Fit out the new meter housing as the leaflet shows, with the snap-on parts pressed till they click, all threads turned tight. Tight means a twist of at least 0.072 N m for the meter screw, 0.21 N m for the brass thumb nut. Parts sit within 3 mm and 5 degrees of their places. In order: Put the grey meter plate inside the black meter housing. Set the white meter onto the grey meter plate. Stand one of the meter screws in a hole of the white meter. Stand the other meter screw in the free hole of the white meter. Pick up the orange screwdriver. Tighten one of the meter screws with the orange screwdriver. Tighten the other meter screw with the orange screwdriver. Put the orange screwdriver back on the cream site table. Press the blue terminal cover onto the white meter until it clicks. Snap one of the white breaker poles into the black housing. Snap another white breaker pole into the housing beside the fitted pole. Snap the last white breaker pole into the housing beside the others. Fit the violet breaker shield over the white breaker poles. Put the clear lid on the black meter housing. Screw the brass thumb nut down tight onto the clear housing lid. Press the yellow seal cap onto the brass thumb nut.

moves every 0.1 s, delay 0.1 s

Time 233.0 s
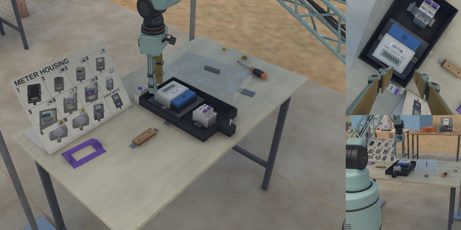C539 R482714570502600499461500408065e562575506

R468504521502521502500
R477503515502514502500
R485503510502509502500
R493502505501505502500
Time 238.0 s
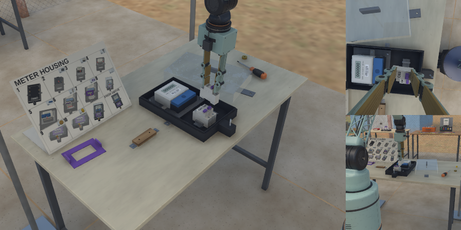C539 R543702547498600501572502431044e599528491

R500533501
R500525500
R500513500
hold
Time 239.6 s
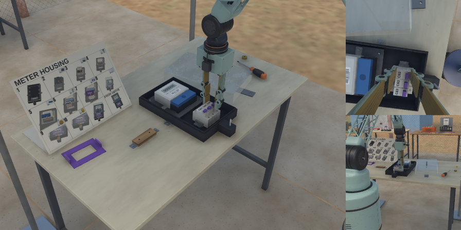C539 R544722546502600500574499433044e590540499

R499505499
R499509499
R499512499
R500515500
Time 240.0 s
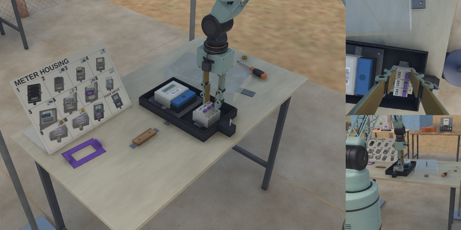C539 R544722546502600500574499433044e589540499

hold
hold
R499515499
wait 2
R500511499
R500507499
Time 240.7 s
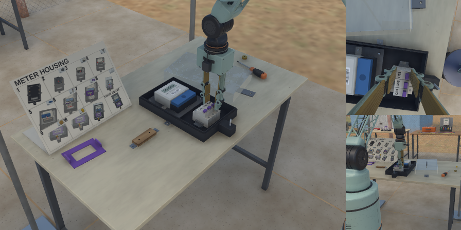C539 R544722546501600500574499433043e590540499

R499503499
R499499499
R499498499
hold
hold
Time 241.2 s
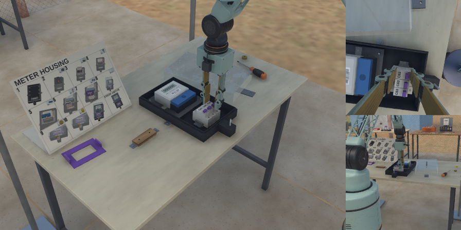C539 R544722546501600500574499433043e590540499

hold
hold
R499498499500500500512
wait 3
R500500500
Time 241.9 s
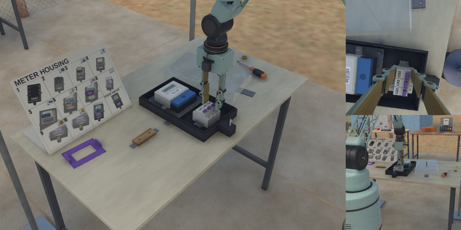C539 R543721545501600500574499433056e590539498

hold
hold
hold
R500490500
R499480500500500500503
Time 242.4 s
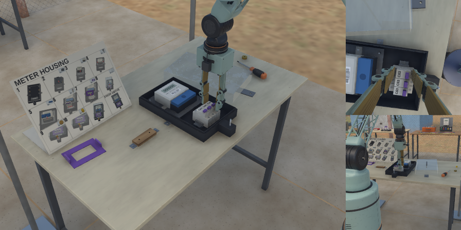C539 R544721546501600500574499433056e590539498

R494469497500503500503
R484468493500506500512
R467477485500513500500
R451491479500519500511
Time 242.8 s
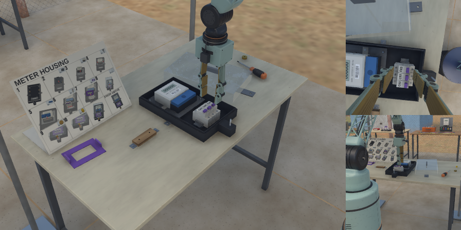C539 R539709544501600500570500428069e592533491

R442502475500522500500
R440504474500523500511
R440504473500523501500
R439505473500523501511
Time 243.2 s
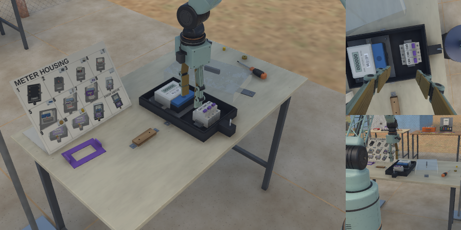C539 R519708535502600501547500412088e581537486

R440505473500523502500
R440505474500523502511
R440505474500523502500
R439505473500523502512
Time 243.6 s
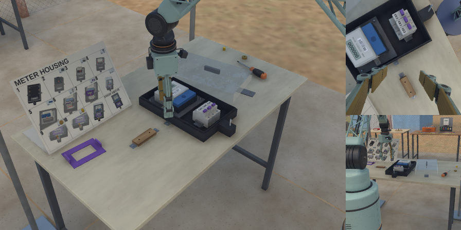C539 R491710523503600500510500401109e563549477

R440505473500523503500
R440505473500523503512
R440505474500523503500
R440505474500523502511
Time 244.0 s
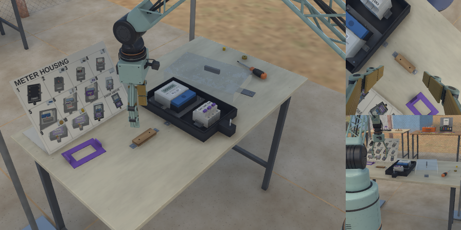C539 R466712512502600500477501403129e550561471

R440505473500523502500
R439505473500523503512
R440507474500523503500
R442508475500522503508
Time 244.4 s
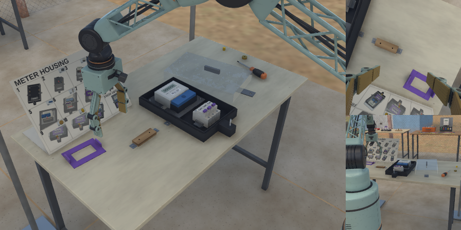C539 R441713500502600500445501416150e536578464

R452517479500518502500
R464524484500513502500
R477532491500508503500
R487534495500505503500
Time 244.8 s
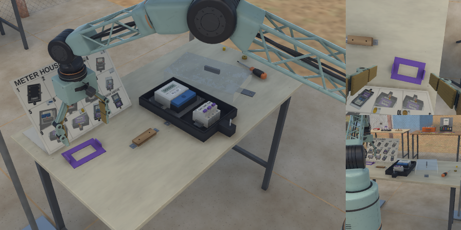C539 R423720493502600500427502432156e527598460

R495531499
R498525500
R500513501
R500504500
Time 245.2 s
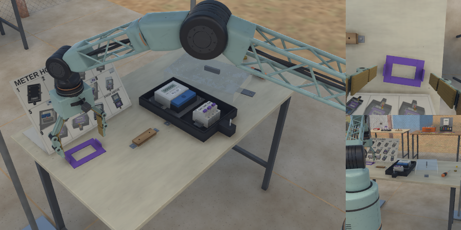C539 R421732492501600500425501434156e525603460

R500500500
hold
R500501500
R499506501
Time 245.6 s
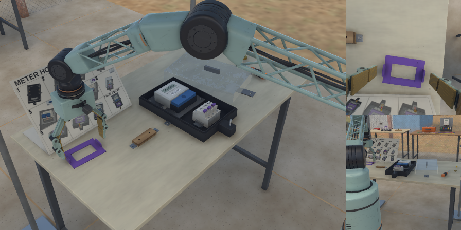C539 R420732492500600500425500434156e525603460

R498512501
R498516501500501500500
R500514500
R500508500
